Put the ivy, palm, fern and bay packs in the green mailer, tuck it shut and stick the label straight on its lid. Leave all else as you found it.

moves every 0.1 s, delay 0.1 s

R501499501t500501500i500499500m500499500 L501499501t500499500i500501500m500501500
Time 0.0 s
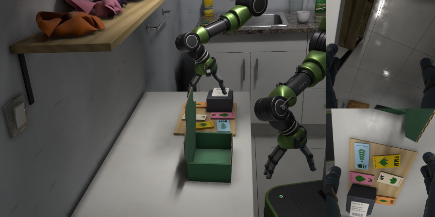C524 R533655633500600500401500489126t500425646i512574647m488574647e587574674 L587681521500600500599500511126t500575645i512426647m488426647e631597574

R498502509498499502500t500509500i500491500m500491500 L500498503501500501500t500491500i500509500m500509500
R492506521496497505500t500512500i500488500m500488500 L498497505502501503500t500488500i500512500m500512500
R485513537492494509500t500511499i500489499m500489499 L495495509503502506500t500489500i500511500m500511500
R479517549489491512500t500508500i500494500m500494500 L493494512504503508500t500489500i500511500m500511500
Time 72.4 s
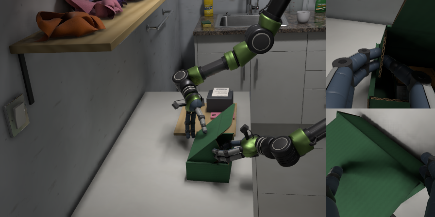C524 R519679594506584446466553578126t500428646i512571647m488571647e586602635 L533677549406526522522496598000t500509644i512493646m488493646e651612524

Lt500502500i500498500m500498500
R501499500 Lt500503500i500497500m500497500
Lt500504500i500496500m500496500
Lt500512500i500486500m500486499
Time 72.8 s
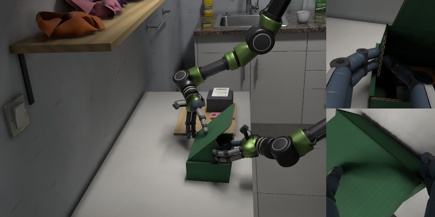C524 R520679594506584446465552578126t500428646i512571647m488571647e587603635 L533677549406527522522496598005t500512644i512491646m488489647e651612524

Lt500517501i500481501m500481500
Lm500485500
hold
Lt500504500
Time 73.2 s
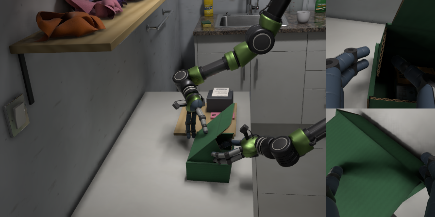C524 R519679594506584446465552578126t500428646i512571647m488571647e587603635 L533677549406527522522496598038t500528645i512473647m488472647e651612524

Lt500502500
L502499499
L513496496499499498500
L525492493498498496500t500496500i500505500m500504500
L540487491494498495500t500495500m500505500
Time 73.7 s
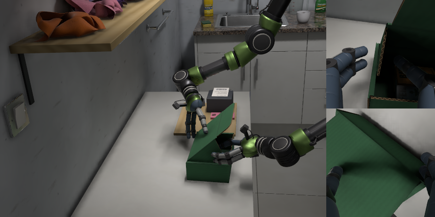C524 R519679594506584446465552578126t500428646i512571647m488571647e587603635 L534677549406527522522496598042t500530645i512471647m488471646e653612524

L547482492488500495500t500495500i500505500m500505500
L542479499479507498500t500498500i500502500m500501500
L531477508471514502500t500494499i500505499m500504499
L523477514466519504500t500498500i500502500m500501500
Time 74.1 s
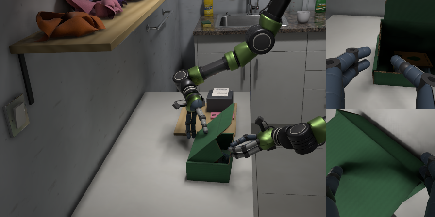C524 R520679594506584446465552578126t500428646i512571647m488571647e587603635 L549671547409536518523508597032t500525645i512477647m488476646e670607526

L520477516465521505500t500500501i500499500
L520477516464521505500t500502500i500498500
R501500499 L521477516464521505500t500501500
L521476517464521505500
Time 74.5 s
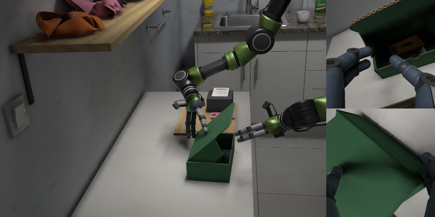C524 R519679594507584446465552578126t500428645i512571647m488571647e587602635 L556663553413542524544547577029t500523646i512477647m488477646e679603520

L519476518464521505500
R501500500501499500500 L515476523464520507500
R501500500 L509475530464518511500
L499475540468515516500
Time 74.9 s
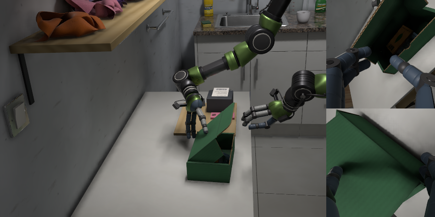C524 R520679594507584446465552578126t500428645i512571647m488571647e586602635 L563655560417550526556575536030t500524645i512477646m488477646e678602506

L491476547474511520500
Rt500501500 L488480546481508519500
L489485538487505516500
L494491523
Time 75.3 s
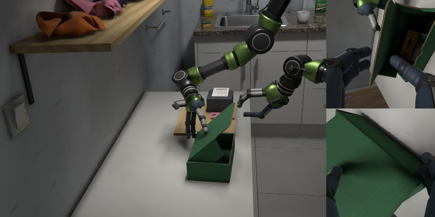C524 R519679594507584447465552578126t500427645i512571647m488571647e586602635 L560647575412542522542591498030t500524645i512477646m488477646e660607499

L498495511
Rt500502501 L501499502499501501500
hold
hold
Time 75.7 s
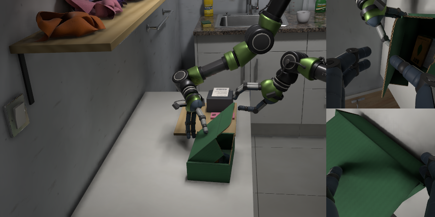C524 R519679594507584447465552578126t500427645i512571647m488571647e586602635 L558645581409536522535593492030t500524645i512477646m488477646e654609502

R502500499 L493509502500500499500
R503500499 L484519505500500497500t500496499i500502499m500502499
L477526507t500497500i500503500m500503500
L475528507t500496500i500504500m500504500
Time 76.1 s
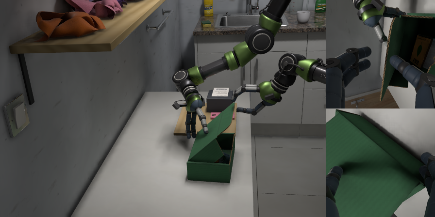C524 R520679593507584447465552578126t500428645i512571647m488571647e587602635 L555648582410537522536593491029t500523645i512477646m488477646e653609504

L476526507t500496501
Rt500502501 L479523506500500501500t500496500i500504500m500504500
L486517504501500504500t500495500i500504500m500504500
L492511502502500508500t500495500i500504500m500504500
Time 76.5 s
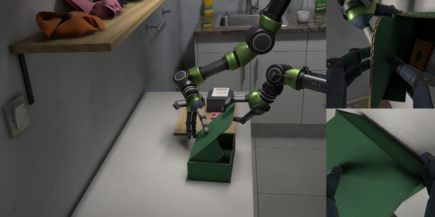C524 R520679593507584447465552578126t500427645i512571647m488571647e587603635 L546657584410538522537592491020t500518646i512481646m488481646e650611511

L498507501504500514500t500495500i500504500m500504500
Rt500503501 L501505499505500519500t500495500i500504500m500504500
L502504499507500523500t500501500i500504500m500504500
L502504499508500526500i500504500m500504500
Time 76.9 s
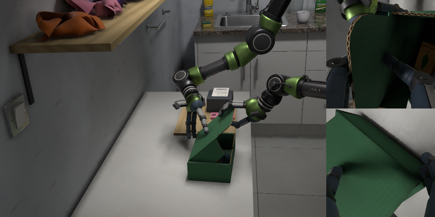C524 R520679593507584447465552578126t500427646i512571647m488571647e587603635 L544660584405524523523597494010t500513646i512486646m488486646e650611511

L502505500508500526500t500496499i500501500m500501500
L502506500507500525500t500488495i500504498m500504498
L501506500507501525500t500484494i500507497m500507497
L500505500507501525500t500490496i500504498m500504498
